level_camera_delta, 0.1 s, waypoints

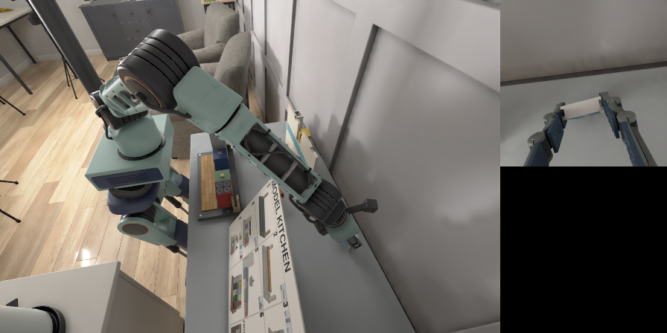R 249 615 295, 48 86 15, 30 0 -95, 53. Base. Camera 698, -4 73 68, 100 5 0

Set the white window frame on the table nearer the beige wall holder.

R497500520501490500491 B499500500
